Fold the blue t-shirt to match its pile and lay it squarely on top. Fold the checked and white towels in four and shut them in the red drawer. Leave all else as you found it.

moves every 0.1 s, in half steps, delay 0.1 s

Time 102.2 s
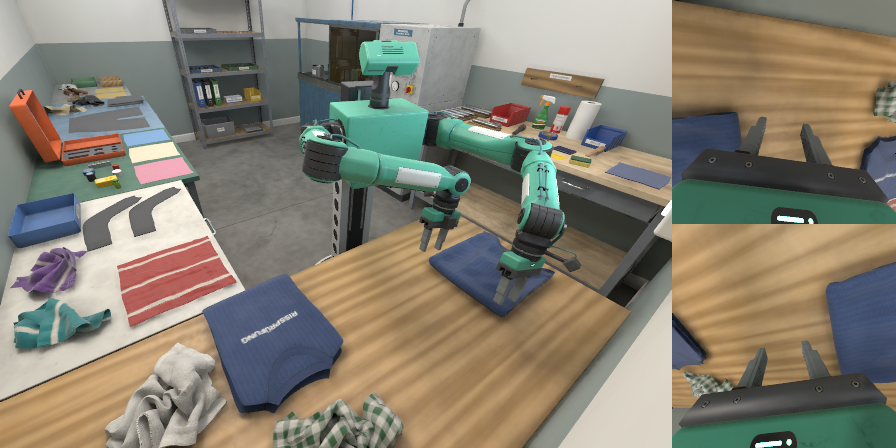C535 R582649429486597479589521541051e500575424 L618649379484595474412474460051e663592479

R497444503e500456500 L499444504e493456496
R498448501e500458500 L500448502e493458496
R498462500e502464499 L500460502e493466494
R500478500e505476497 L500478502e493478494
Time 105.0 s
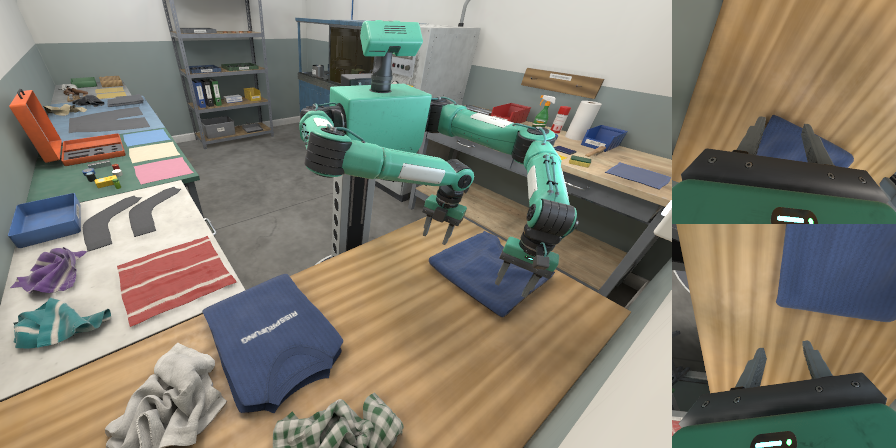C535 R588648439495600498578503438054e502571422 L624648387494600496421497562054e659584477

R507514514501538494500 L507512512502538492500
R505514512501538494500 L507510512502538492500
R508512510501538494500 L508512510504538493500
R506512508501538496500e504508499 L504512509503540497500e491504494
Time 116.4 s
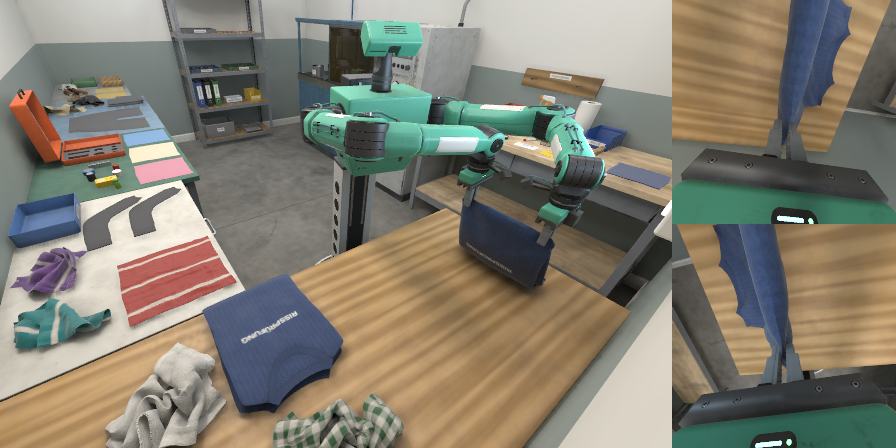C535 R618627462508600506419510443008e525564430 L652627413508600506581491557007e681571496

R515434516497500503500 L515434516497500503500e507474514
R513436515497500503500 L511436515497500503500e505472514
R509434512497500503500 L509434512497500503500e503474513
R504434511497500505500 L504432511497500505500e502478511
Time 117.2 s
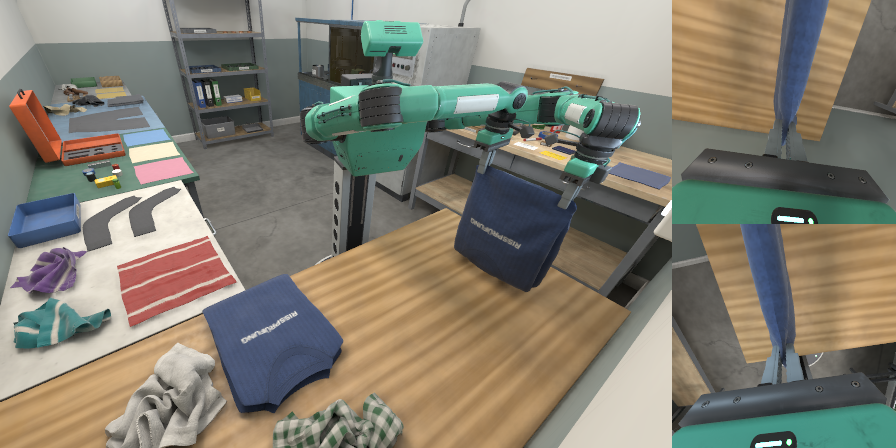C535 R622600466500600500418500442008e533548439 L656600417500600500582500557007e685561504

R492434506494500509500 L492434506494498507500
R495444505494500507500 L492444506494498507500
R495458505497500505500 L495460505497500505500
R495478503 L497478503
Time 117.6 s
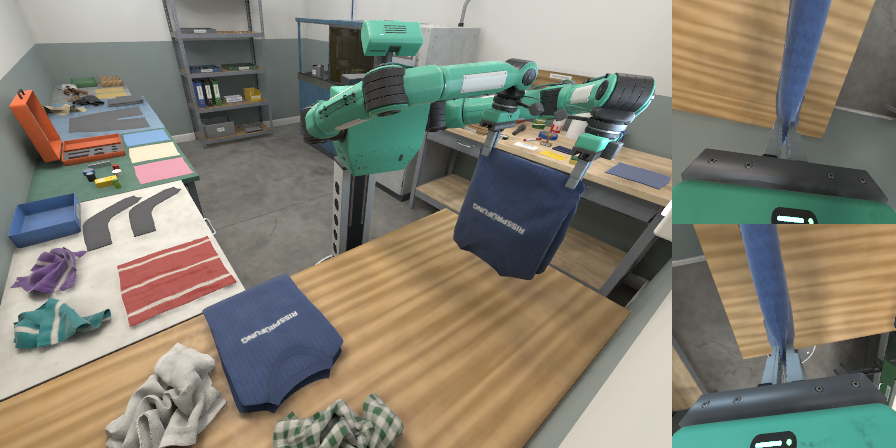C535 R621587467494600496418493443008e535540444 L655587418494600496581507558007e685557506

R496492501
hold
L496498501
hold
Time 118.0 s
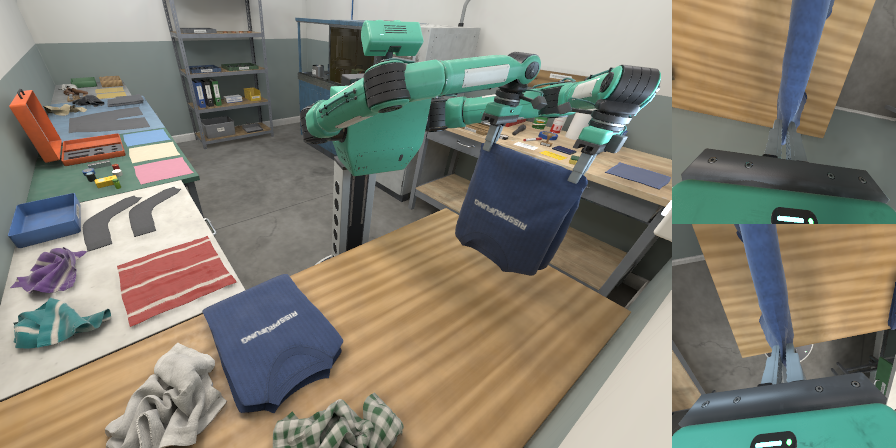C535 R621585467493600496419491443008e536539445 L655585419493600496581508558007e685556506

hold
hold
R495498503 L495496503
hold
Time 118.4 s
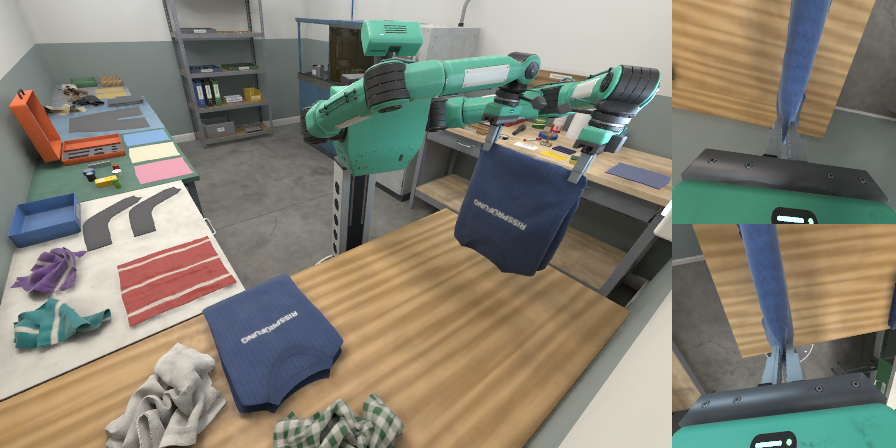C535 R621585467493600496419491443008e536539445 L655585419493600496581508557007e685556506

hold
hold
hold
hold
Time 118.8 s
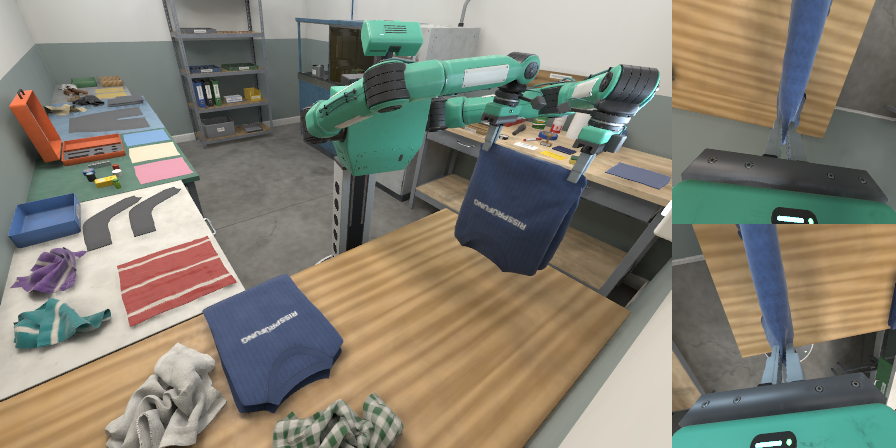C535 R621585468493600496419491443008e536539445 L655585419493600496581508557007e685556506

hold
L496498501 B500498499
B500492497
B500482494
B500470490
B500459486
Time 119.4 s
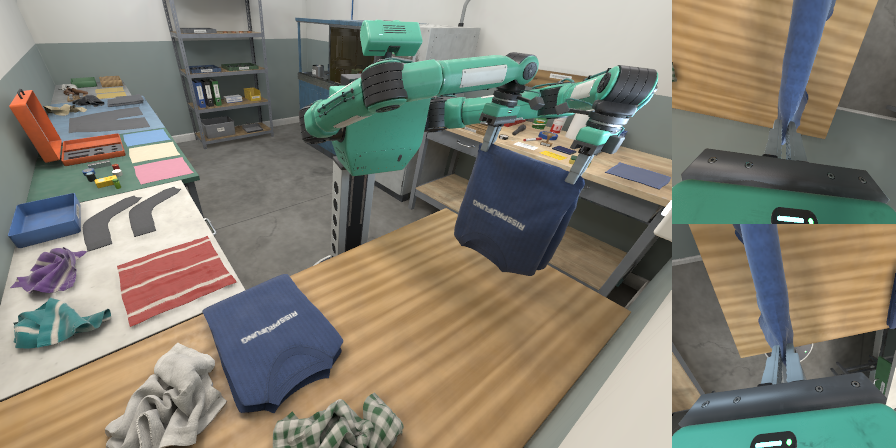C535 R618585466492600496418491443008e531539444 L652585417492600495582509557007e681556504

B500450483
B500443481
B500437479
B500433477
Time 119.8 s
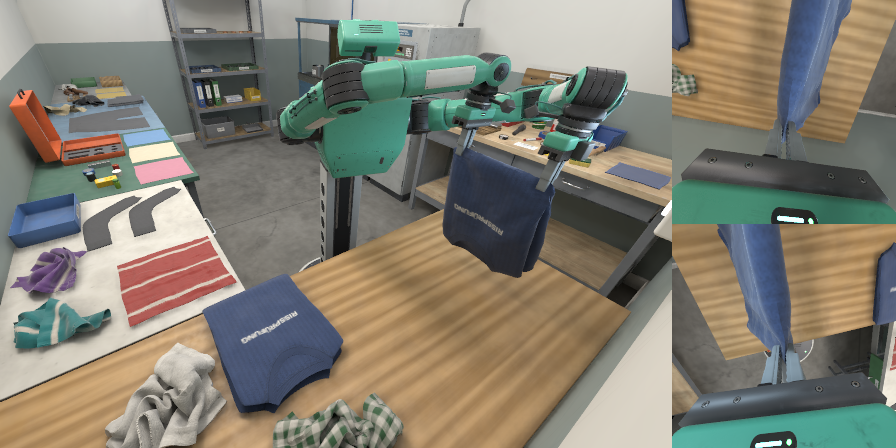C535 R594585456492600496416492447008e507539438 L625585405493600496584508553007e660556491

B500431476
B500430476
B500431476
B499435477
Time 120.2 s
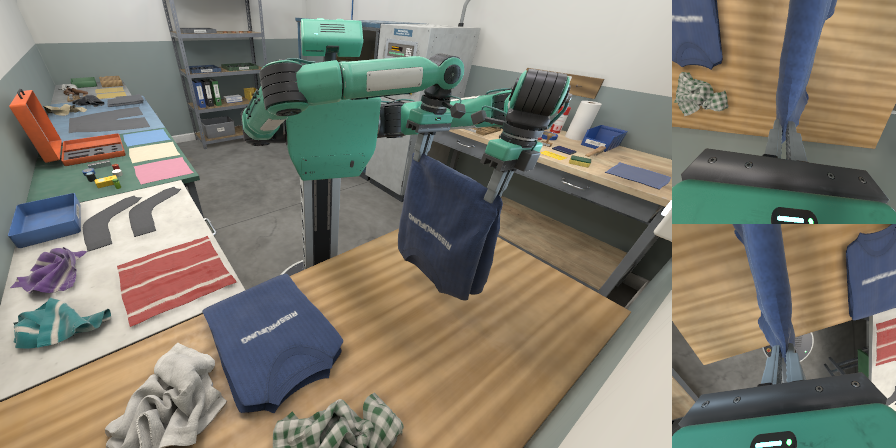C535 R560585443492600497412492453008e473539432 L588585391492600497588508547007e628556474

B499441479
B500448482
B501456485
B500465488
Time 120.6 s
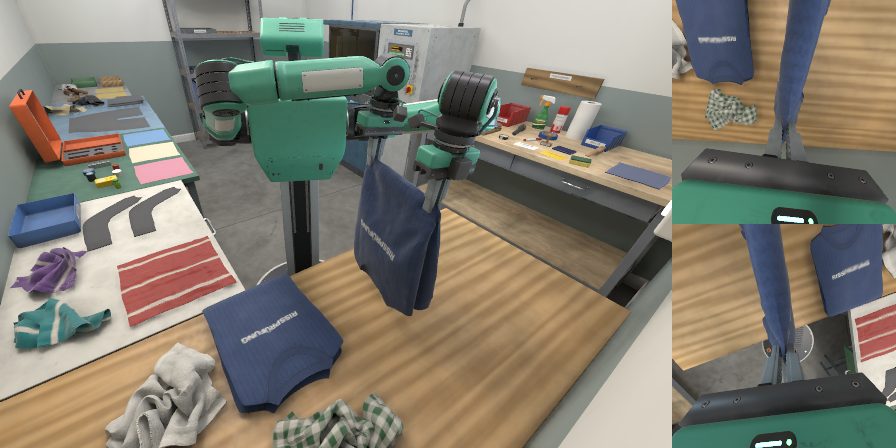C535 R529585435492600497409492458008e442539428 L554585381492600497590508542007e600556461

B500476492
B500488496
L506498506498500502500
hold
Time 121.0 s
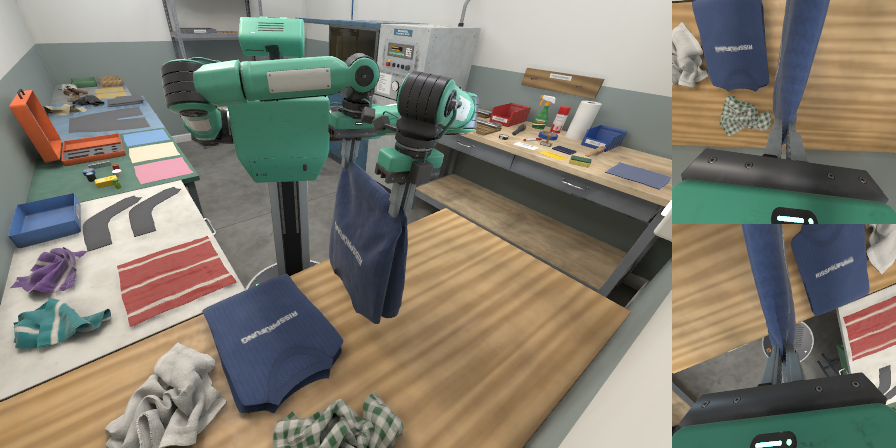C535 R515585431492600498408492461008e428539427 L538585376493600497592508540007e587556456

hold
hold
hold
hold
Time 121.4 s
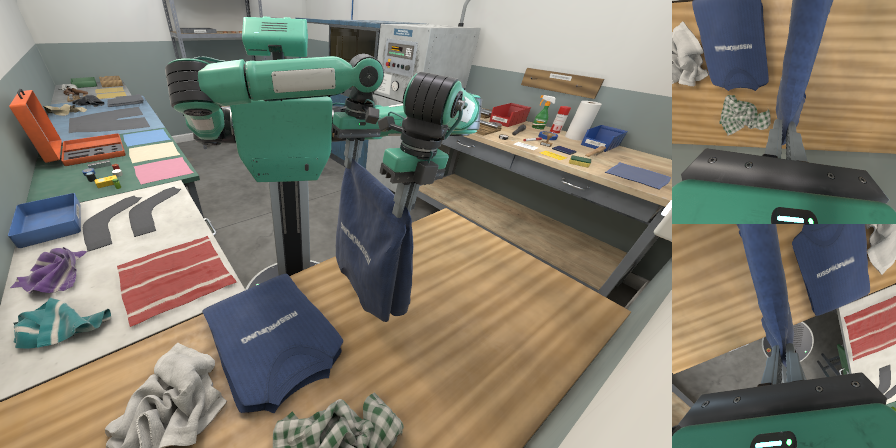C535 R517585432492600497409491461008e429539427 L541585377491600497591509540007e587557456

hold
hold
hold
L496496502
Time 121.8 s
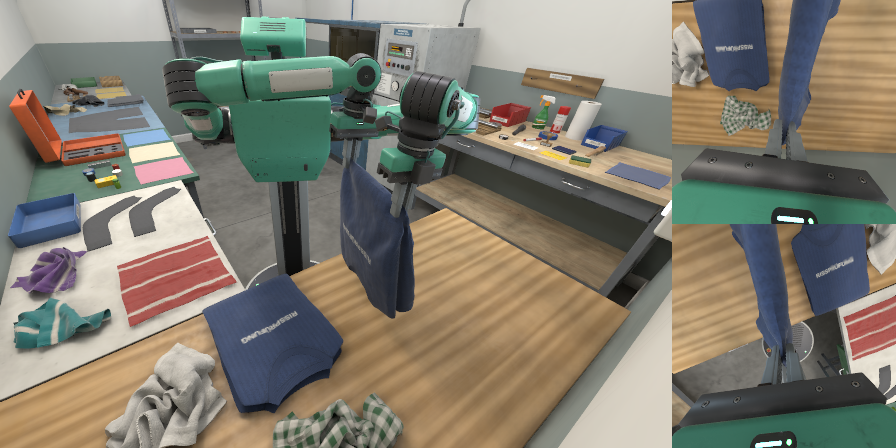C535 R516585431492600497408491461008e428539427 L540585377492600497591509540007e587557456

L496498502
hold
hold
E506500
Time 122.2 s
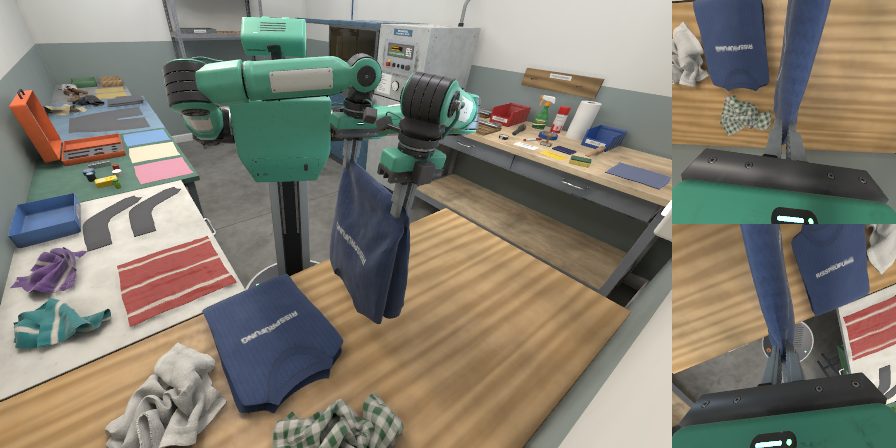C535 R516585431492600497408491461008e428539427 L540585377492600497591509540007e587557456

E516500
E523500
hold
hold
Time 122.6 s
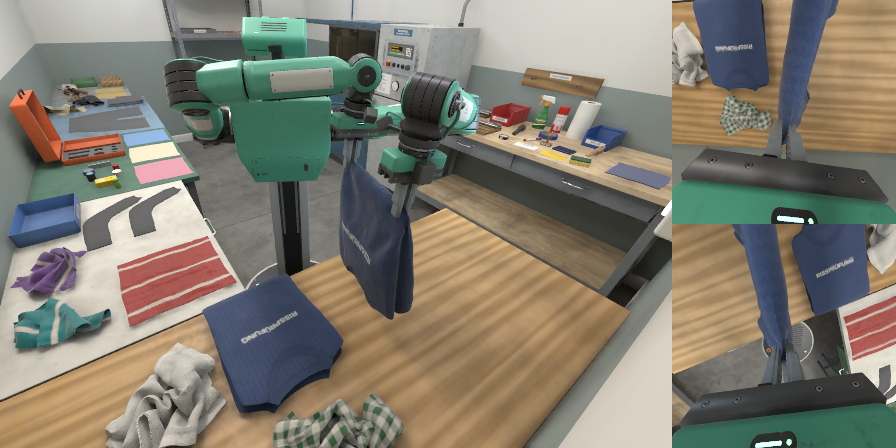C535 R517585431492600497409491461008e428539427 L540585377492600497591509540007e587557456

hold
hold
hold
hold
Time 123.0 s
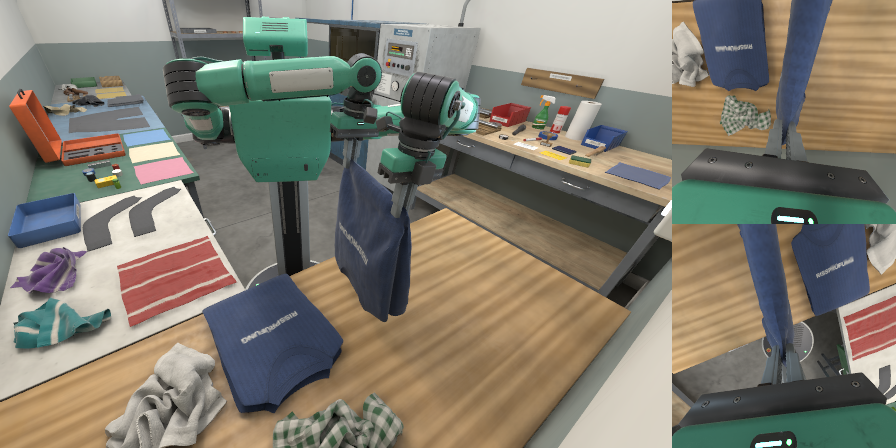C535 R517585431492600497408491461008e428539427 L540585377492600497591509540007e587557456

hold
hold
hold
hold
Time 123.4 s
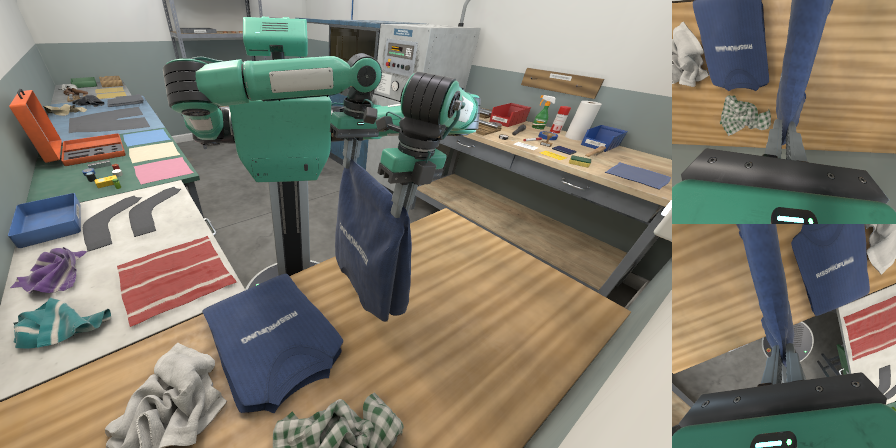C535 R516585431492600497408491461008e428539427 L540585377492600497591509540007e587557456

hold
hold
hold
hold
